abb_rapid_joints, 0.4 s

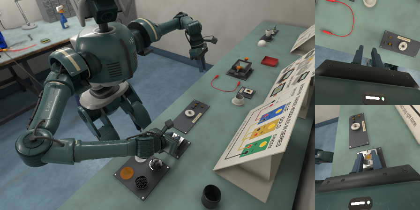R joints 78 52 -96 102 -49 40 -67, 450 -72 64, 1 82 -57, 100 -1 0, 24. L joints 59 88 -45 138 -97 89 52, 353 331 159, 34 3 -94, 6 -100 -1, 25. Torso joints 325. Base. Camera 714 -489 671, -48 58 -66, 79 62 -3
T_ROB_R: MoveAbsJ [78.5,51.8,-96.5,102.1,-49.2,39.6,-67.4], vmax, fine, tool0;
T_ROB_R: g_MoveTo 24.3;
T_ROB_L: MoveAbsJ [58.6,87.9,-44.8,137.7,-96.6,88.7,52.4], vmax, fine, tool0;
T_ROB_L: g_MoveTo 25.3;
Set_torso [325.0];
Set_base [0.0,0.0,0.0];

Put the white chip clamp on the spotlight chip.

T_ROB_R: MoveAbsJ [85.0,55.7,-99.0,108.5,-53.9,37.3,-56.0], vmax, fine, tool0;
Set_base [-0.2,-0.2,0.0];
